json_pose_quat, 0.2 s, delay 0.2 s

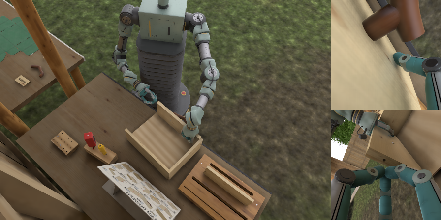R 456 17 874, 60 80 -9, -5 -7 -100, 0, tips 0 -10 143, 6 3 142, -7 3 142. L 650 265 821, 0 0 -100, -81 59 0, 10, tips 0 20 145, 4 -9 140, -5 -9 140. Base. Camera 1274 189 2141, -51 -6 -86, -15 99 2
{"right": {"position": [0.456, 0.017, 0.874], "rotation": [0.640, -0.701, 0.230, -0.215], "gripper": 0.000, "thumb": [0.000, -0.010, 0.143], "index": [0.006, 0.003, 0.142], "middle": [-0.007, 0.003, 0.142]}, "left": {"position": [0.650, 0.265, 0.821], "rotation": [0.001, -0.452, 0.892, 0.001], "gripper": 0.010, "thumb": [0.000, 0.020, 0.145], "index": [0.004, -0.009, 0.140], "middle": [-0.005, -0.009, 0.140]}, "base": [0.000, 0.000, 0.000]}

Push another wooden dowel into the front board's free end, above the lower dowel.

{"right": {"position": [0.455, 0.015, 0.874], "rotation": [0.639, -0.702, 0.233, -0.211], "gripper": 0.016, "thumb": [0.000, -0.016, 0.147], "index": [0.014, 0.008, 0.147], "middle": [-0.014, 0.008, 0.147]}, "left": {"position": [0.647, 0.263, 0.805], "rotation": [0.001, -0.451, 0.893, 0.001], "gripper": 0.043, "thumb": [0.000, -0.024, 0.111], "index": [-0.028, 0.017, 0.097], "middle": [0.027, 0.016, 0.099]}}
